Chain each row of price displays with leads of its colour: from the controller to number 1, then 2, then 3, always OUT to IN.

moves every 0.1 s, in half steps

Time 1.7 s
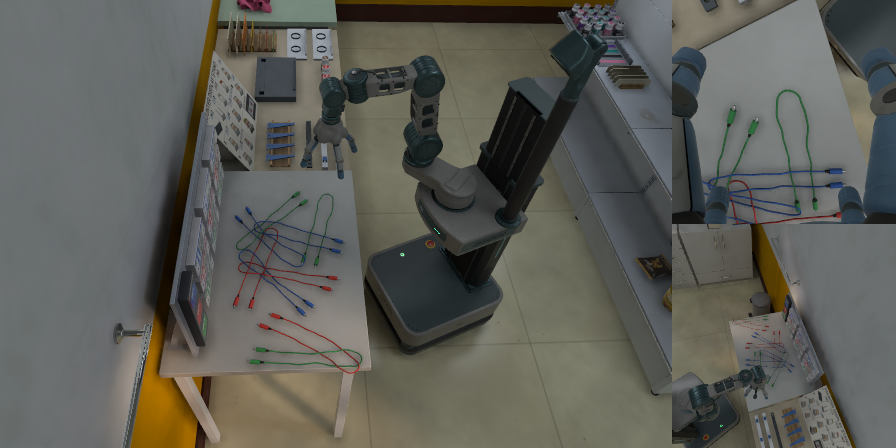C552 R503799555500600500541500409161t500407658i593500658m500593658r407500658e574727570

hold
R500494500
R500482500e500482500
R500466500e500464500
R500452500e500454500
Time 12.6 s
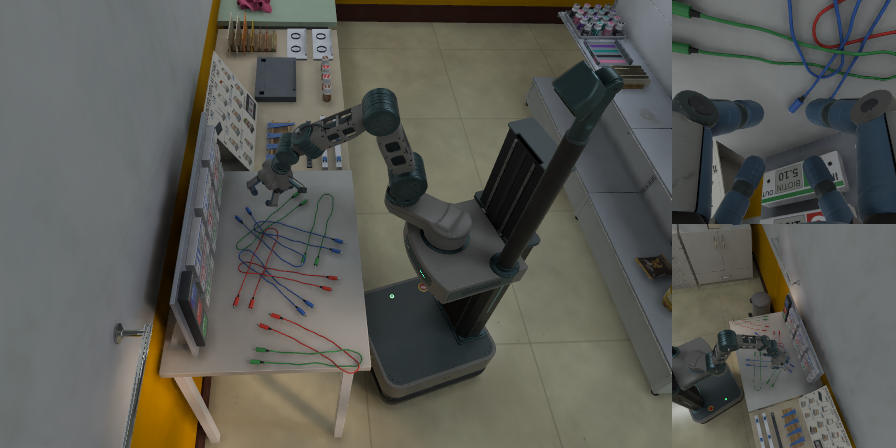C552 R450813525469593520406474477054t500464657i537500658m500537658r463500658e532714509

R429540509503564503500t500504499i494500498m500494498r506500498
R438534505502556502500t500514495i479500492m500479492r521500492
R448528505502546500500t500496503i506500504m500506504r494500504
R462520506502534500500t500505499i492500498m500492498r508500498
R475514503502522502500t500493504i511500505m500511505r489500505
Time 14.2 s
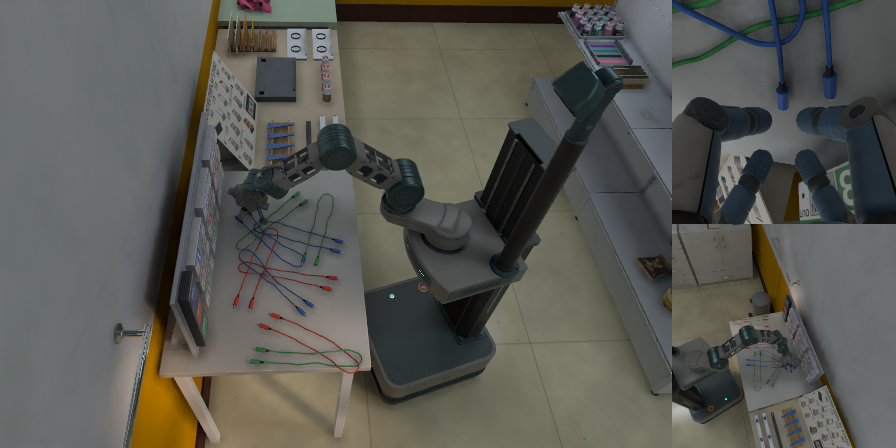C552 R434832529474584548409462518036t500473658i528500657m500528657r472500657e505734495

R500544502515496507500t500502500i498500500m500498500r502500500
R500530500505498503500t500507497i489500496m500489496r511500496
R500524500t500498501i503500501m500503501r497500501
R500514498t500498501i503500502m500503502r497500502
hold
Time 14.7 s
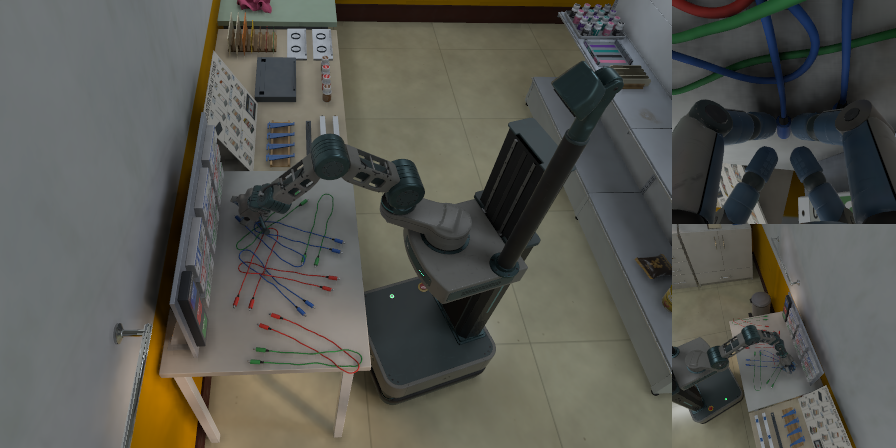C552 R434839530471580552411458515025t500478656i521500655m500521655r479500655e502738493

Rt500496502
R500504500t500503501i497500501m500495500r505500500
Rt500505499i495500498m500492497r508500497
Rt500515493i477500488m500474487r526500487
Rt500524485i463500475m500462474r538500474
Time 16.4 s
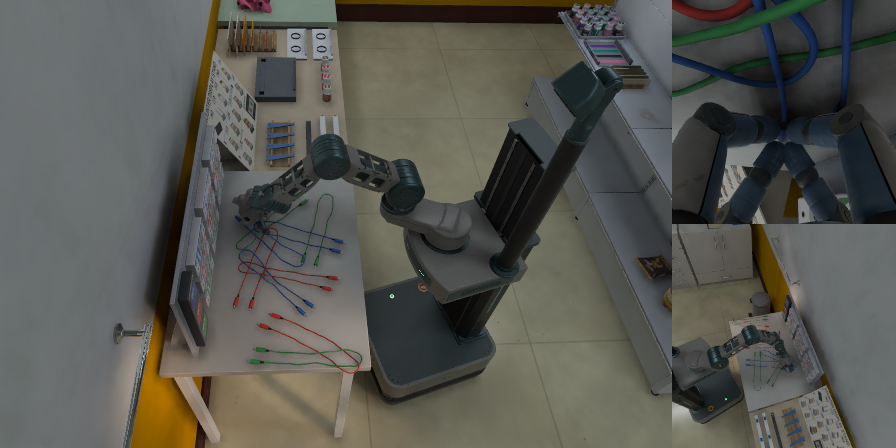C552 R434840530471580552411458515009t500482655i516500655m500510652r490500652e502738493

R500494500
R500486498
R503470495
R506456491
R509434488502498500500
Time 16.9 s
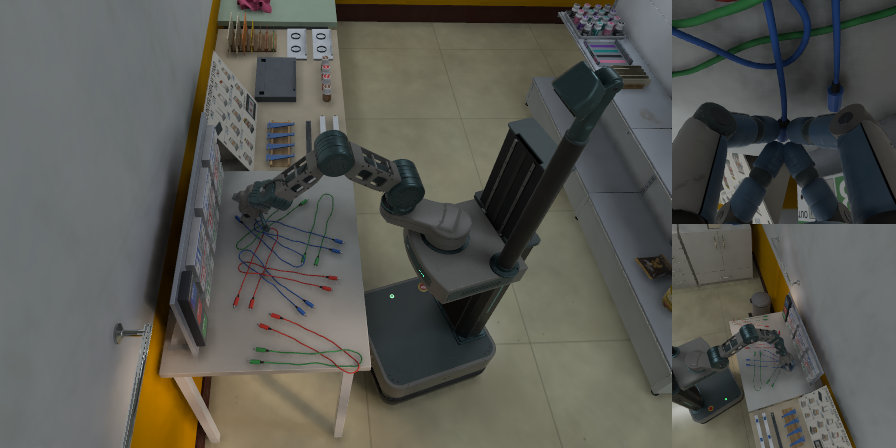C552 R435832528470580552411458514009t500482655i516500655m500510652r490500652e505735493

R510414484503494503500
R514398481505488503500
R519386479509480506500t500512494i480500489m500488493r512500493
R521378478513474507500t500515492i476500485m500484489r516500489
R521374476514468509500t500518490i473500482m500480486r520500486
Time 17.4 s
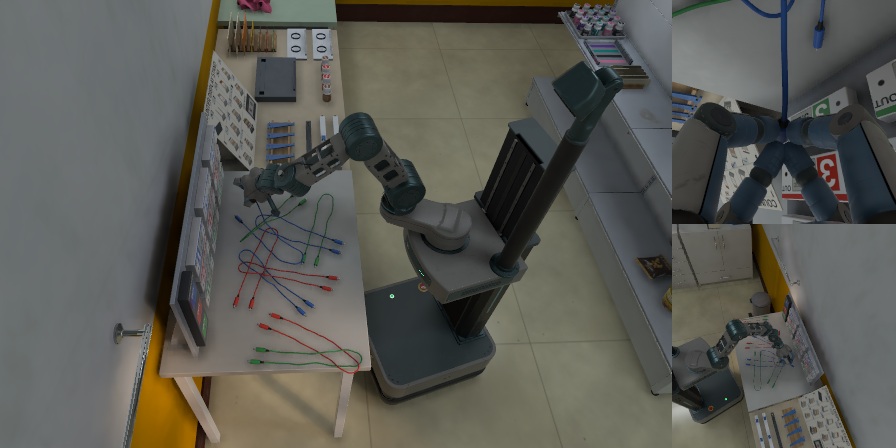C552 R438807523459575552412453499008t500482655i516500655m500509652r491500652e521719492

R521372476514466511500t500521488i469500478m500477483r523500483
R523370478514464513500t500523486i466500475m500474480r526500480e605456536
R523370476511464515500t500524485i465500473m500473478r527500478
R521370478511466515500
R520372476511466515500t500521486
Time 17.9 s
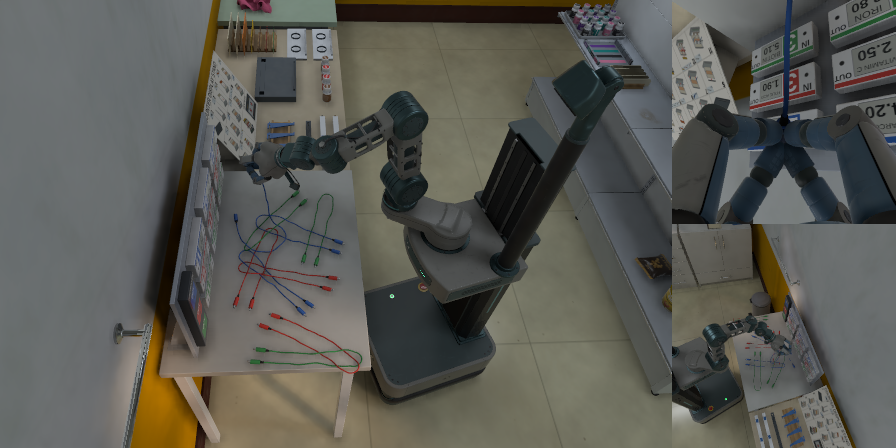C552 R444769516433562541426444463005t500485654i513500654m500509651r492500651e548708501

R519372476509464516500
R523370480507464516500
R523370480506464518500
R519370476506464518500
R519370477504464519500
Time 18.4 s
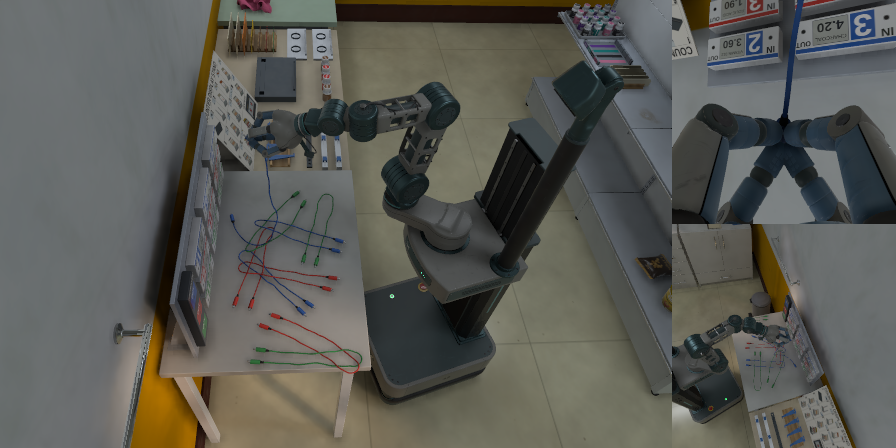C552 R449738510416549522448438441005t500485654i513500654m500509651r492500651e571708513

R519370479502464519500e550508535
R519372479502466519500e538504531
R516376483502472521500
R514380484500476520500
R508386491499484522500
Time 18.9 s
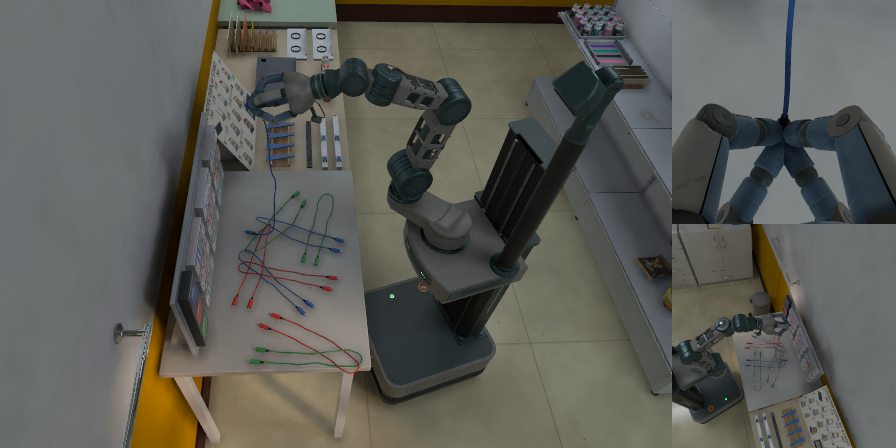C552 R453705504406533499477433429005t500485654i513500654m500509651r492500651e580709519

R505392497499492524500
R501396496499496524500
R500396498499498524500
R503400505499500524500
R507406508499500524500
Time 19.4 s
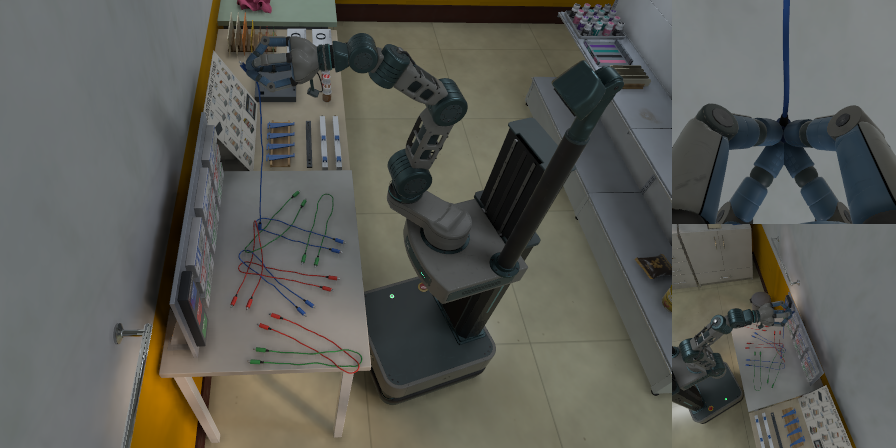C552 R454674504401511494496430429005t500485654i513500654m500509651r492500651e577709517

R514412511497500522500
R519420516498500520500
R524424519498500518500
R526426520498500518500
R528428522498500518500
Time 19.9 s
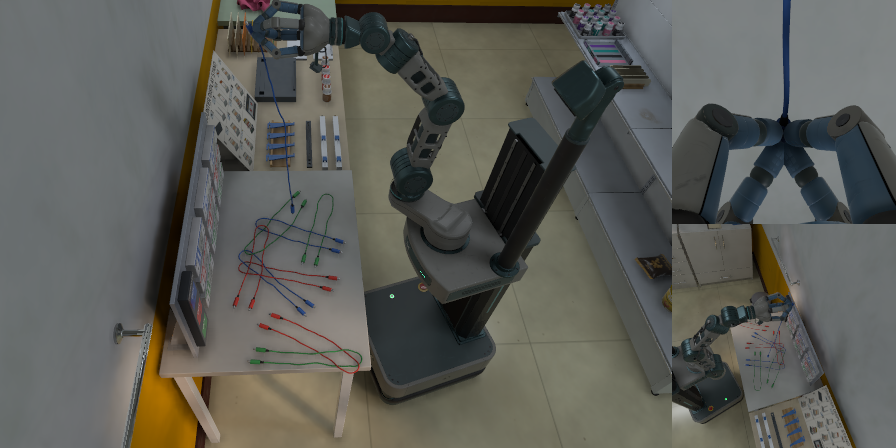C552 R460653509400495494508429430005t500485654i513500654m500509651r492500651e575708517

R526430522501500516500
R524434519501500516500
R519444516499500514500
R514460511498500510500
R511474506499500506500
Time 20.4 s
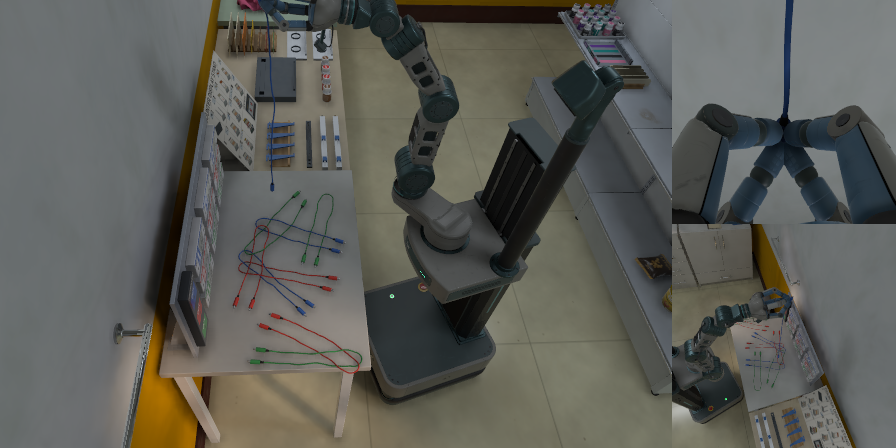C552 R465639513402483495516430430005t500485654i513500654m500509651r492500651e572707519

R505488503t500520488i470500477m500475481r524500481
R502496500502500502500t500515491i476500483m500482487r518500487
Rt500509495i484500490m500489493r511500493
Rt500506497i488500493m500493496r507500496
hold
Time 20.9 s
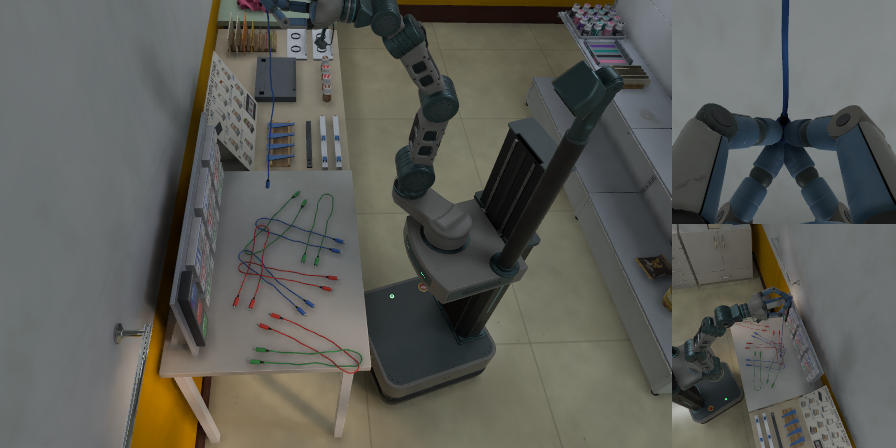C552 R466638513402482494517431430007t500484654i514500654m500510652r490500652e572707519

hold
hold
hold
hold
hold
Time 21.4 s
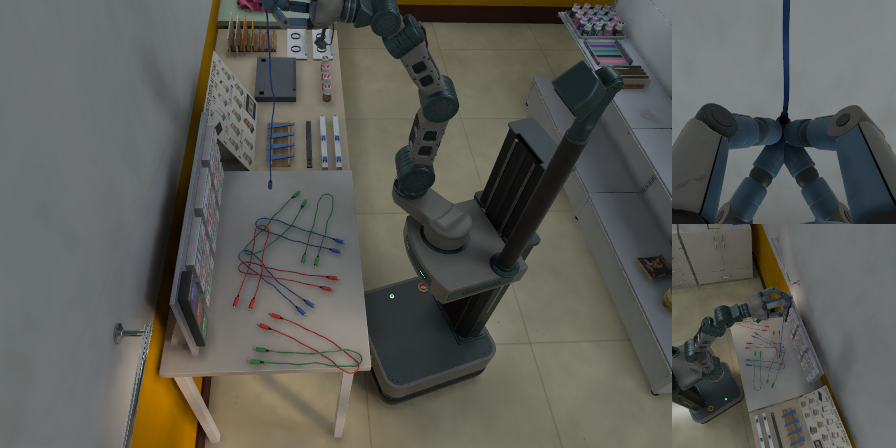C552 R466638513402482494517431430007t500484654i514500654m500510652r490500652e572707519

hold
hold
hold
hold
hold
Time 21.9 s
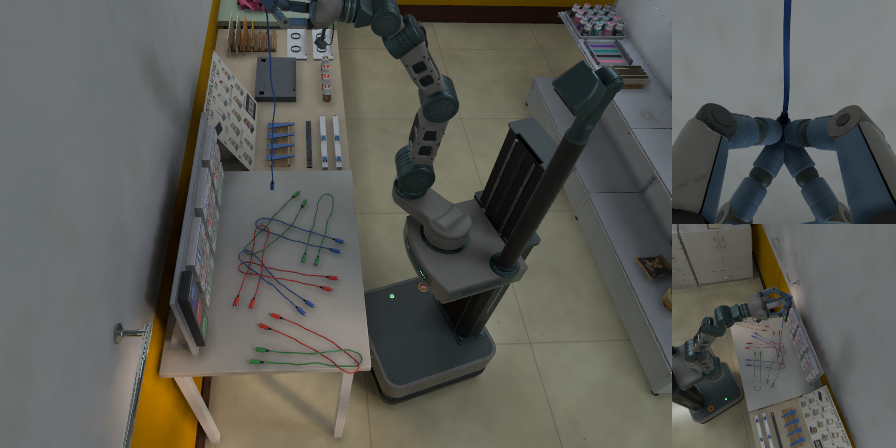C552 R466638513402482494517431430007t500484654i514500654m500510652r490500652e572707519

hold
hold
hold
hold
hold
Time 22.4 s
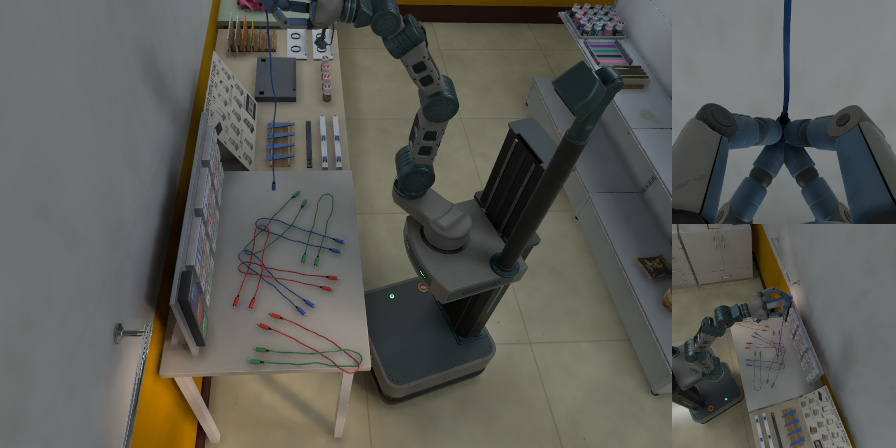C552 R466638513402482494517431430007t500484654i514500654m500510652r490500652e572707519

hold
hold
hold
hold
hold
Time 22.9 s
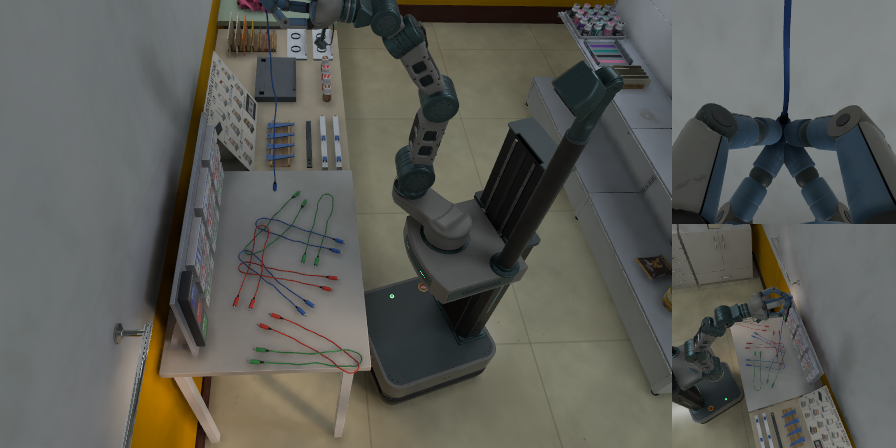C552 R466638513402482494517431430007t500484654i514500654m500510652r490500652e572707519

hold
hold
hold
hold
hold
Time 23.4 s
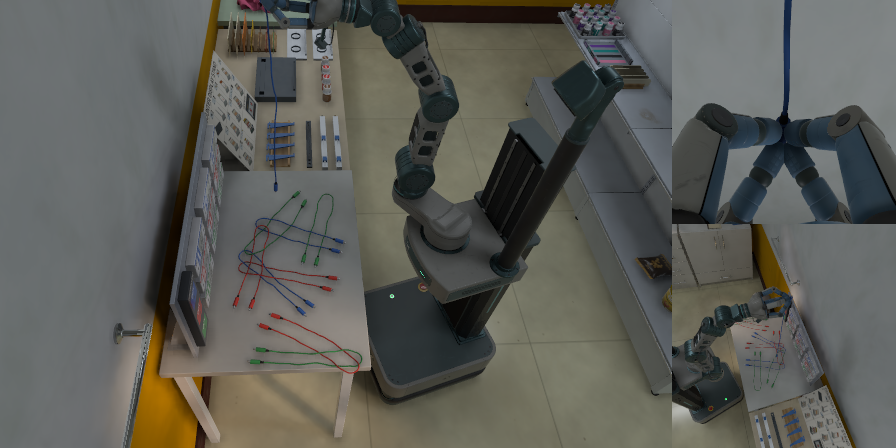C552 R466638513402482494517431430007t500484654i514500654m500510652r490500652e572707519

hold
hold
hold
hold
hold
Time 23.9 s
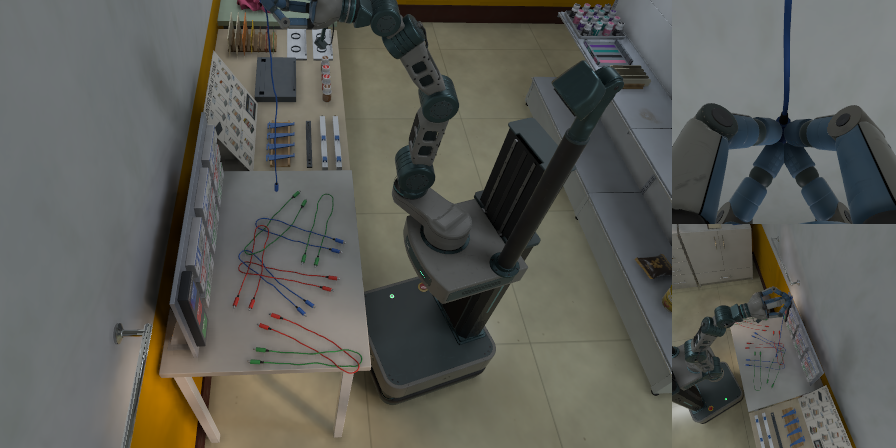C552 R466638513402482494517431430007t500484654i514500654m500510652r490500652e572707519

hold
hold
hold
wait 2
R494506509498500498500
R490518520499500496500
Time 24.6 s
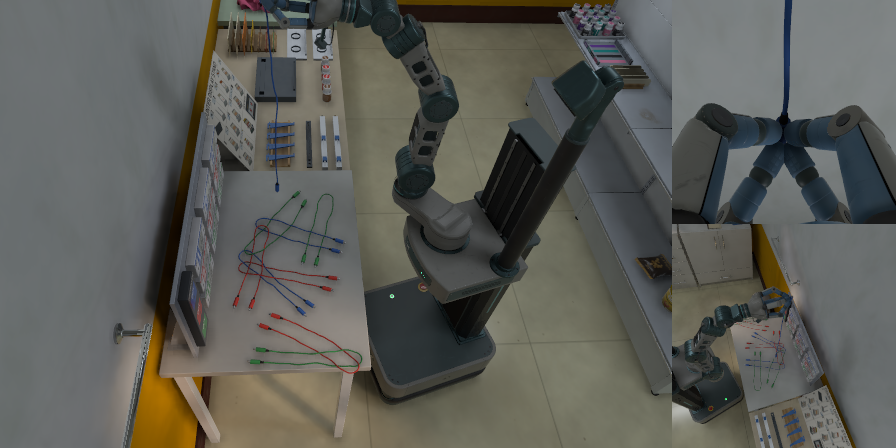C552 R466638513402482494516430430007t500484654i514500654m500510652r490500652e572707519

R480534539500500492500
R472548553500500490500
R463560568501500488500
R460570575501500484500
R457574579501500484500t500509496i485500491m500490494r510500494
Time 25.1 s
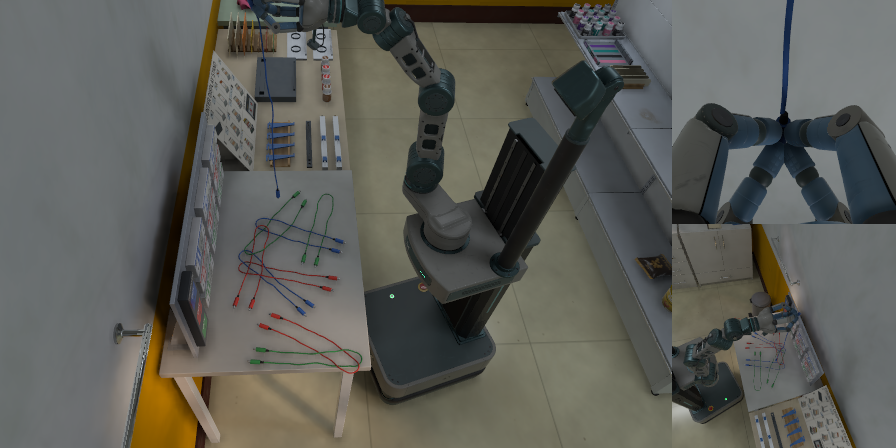C552 R457651528400493495509429430007t500484654i514500654m500510652r490500652e572708527

R456574581501500484500t500507496i488500492m500492495r508500495
R457574579501498484500
R460574575501500484500e456522552
R464572566499500484500e462524545
R469568551499500485500e470518535
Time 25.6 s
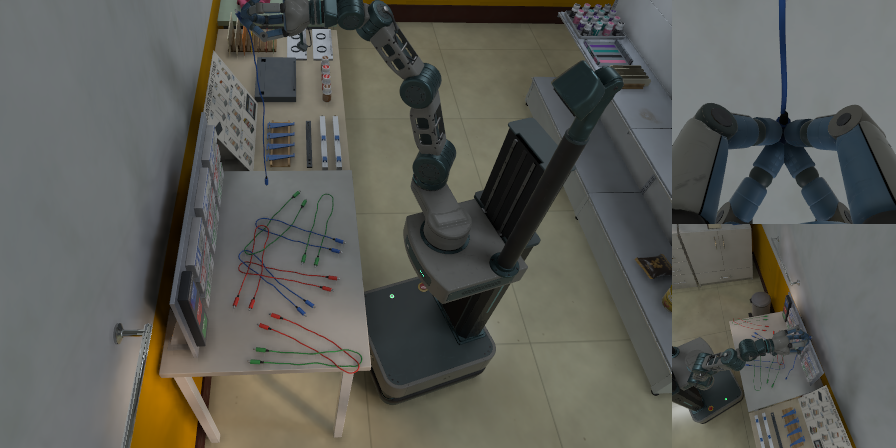C552 R446671548400507495498429430007t500484654i514500654m500510652r490500652e562712538

R476566538501500486500
R484566527501500488500
R496564520501500486500
R509564516501500484500
R524568513502500482500
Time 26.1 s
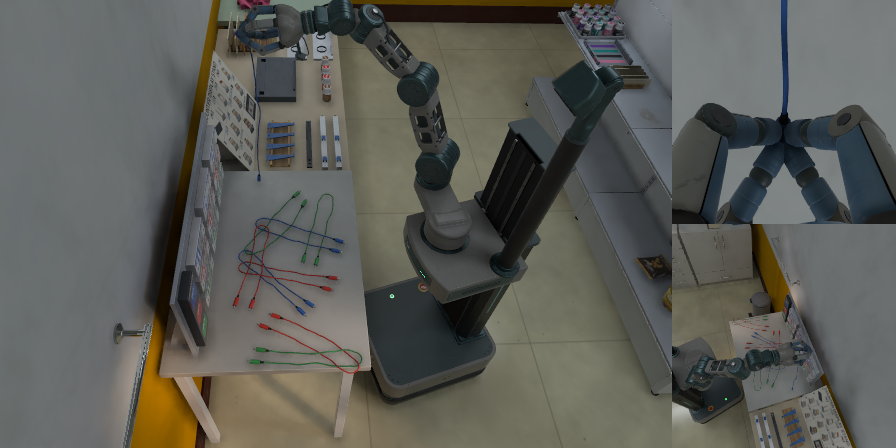C552 R443689555402520495490430429007t500484654i514500654m500510652r490500652e563713542

R536568512500500480500
R547568508500500480500t500510495i483500490m500488492r512500492
R552572507501498478500t500513493i479500487m500484489r516500489
R558576508501498478500t500516491i475500483m500480486r520500486
R563578509501500478500t500518489i472500480m500477483r523500483
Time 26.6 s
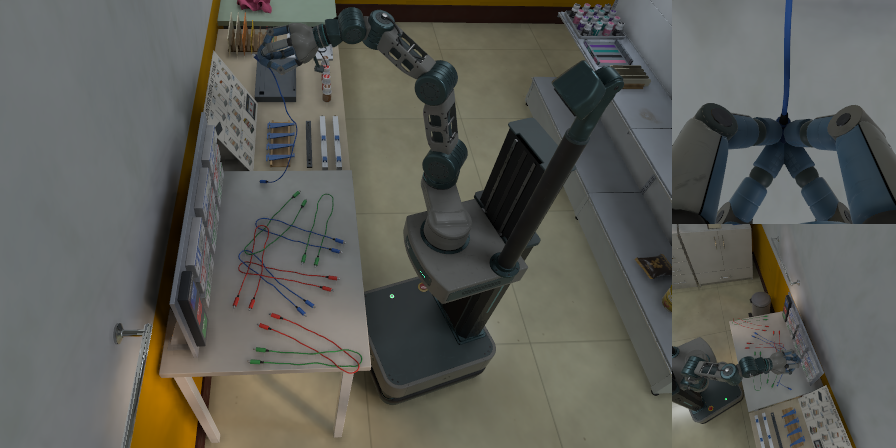C552 R455708558407537495478434429006t500484654i514500654m500509651r491500651e576710540

R566580508503500476500t500521487i468500476m500474480r526500480
R568580508503500476500t500522486i467500474m500472478r527500478
R567582510501500476500
R567582510499500477500
R567582510501498478500
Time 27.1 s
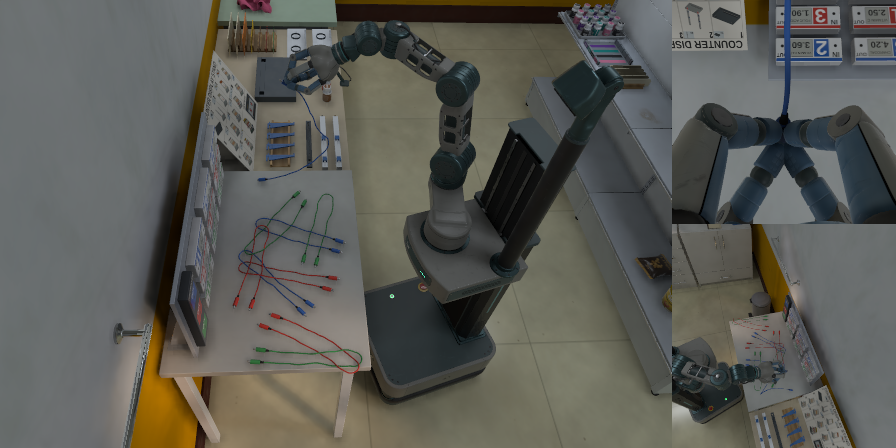C552 R473730561416555496465440428005t500484654i513500654m500509651r492500651e589708536

R567582510501498478500
R565582510501500478500e536500495
R565582510501500478500
R565582510501500478500t500520488i470500477m500475481r524500481
R561582511501500478500t500521487i469500476m500474480r525500480
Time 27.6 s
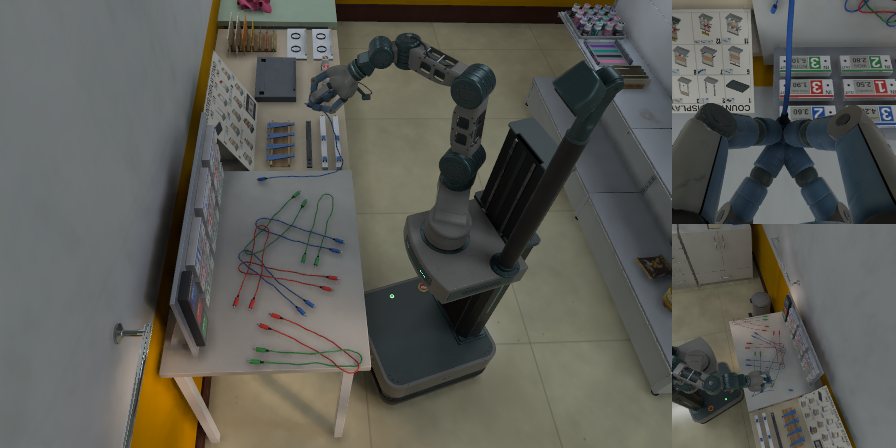C552 R491752564428569496455449427006t500484654i513500654m500509651r492500651e599708534

R552582513502500480500t500522486i467500474m500473478r527500478
R543580517502500482500t500520488i470500477m500475481r524500481
R527578518501500486500t500521487i469500476m500474480r525500480
R510576519501500488500t500520488m500475481r524500481
R488576516500500490500t500518489i473500480m500479484r521500484
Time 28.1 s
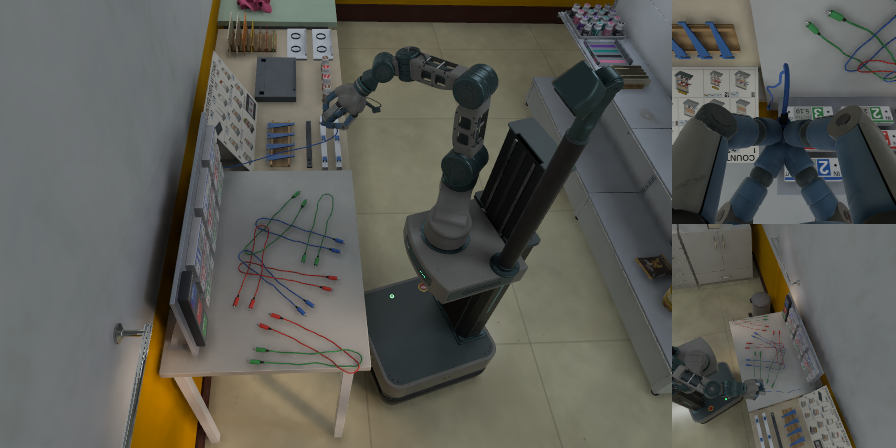C552 R500773568439579497448456427006t500484654i513500654m500509651r492500651e599708535

R471576512500500492500i472500479m500478483r522500483
R451578508t500516491i476500483m500481487r518500487
R440578504501500496500t500518489i472500479m500478483r522500483
R434576500t500521487i469500476m500474480r525500480
R431576500t500522486i467500474m500473478r527500478
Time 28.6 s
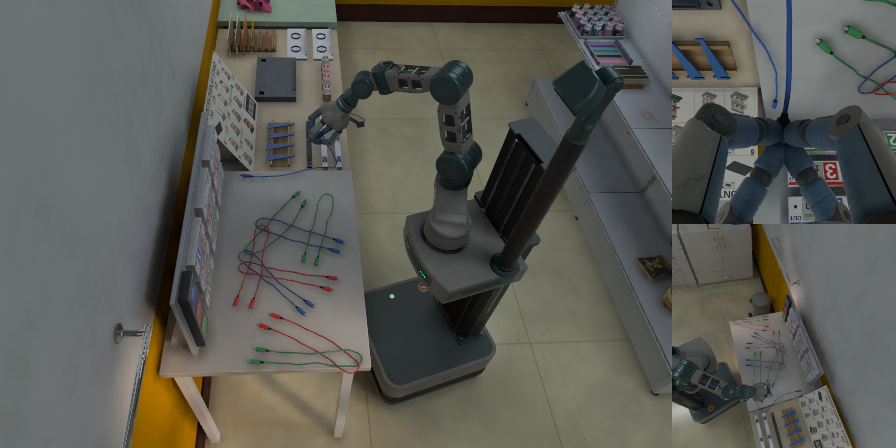C552 R488794570443582496446459426006t500484654i513500654m500509651r492500651e583712543

R431574498
R429570497
R429566495
R430564493
R430564491
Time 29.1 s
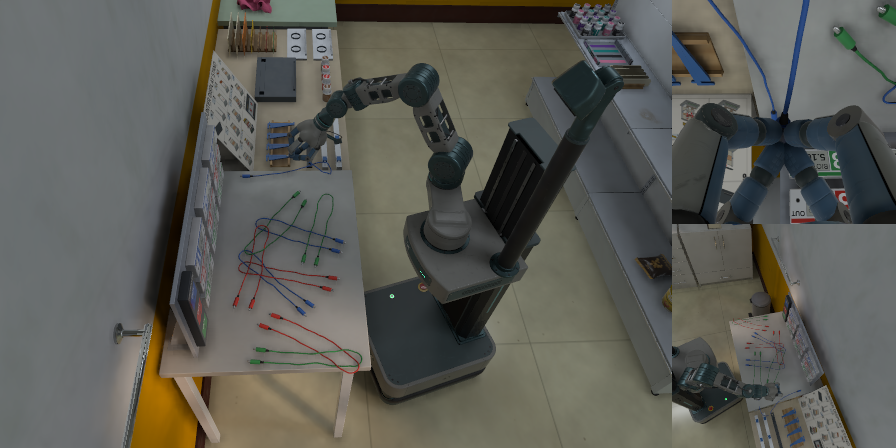C552 R470813569443582496446459426006t500484654i513500654m500509651r492500651e562720548

R430562491
R430562491
R432560492
R439554491
R446548493
